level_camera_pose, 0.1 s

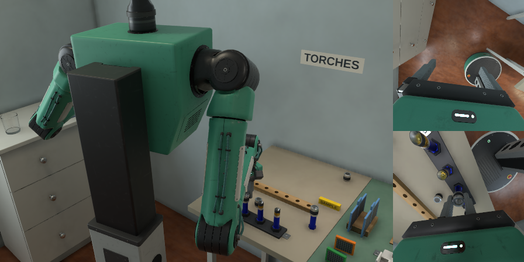R 145 790 1074, 1 100 0, -87 1 -49, 26. L -391 669 1564, 0 100 0, 89 0 -45, 110. Base. Camera 1661, -2 44 90, 100 4 0
R536697519501600500413501451026 L402667641500600500589500455110 B500500500

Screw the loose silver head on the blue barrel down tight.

R536698519500600500401500489021
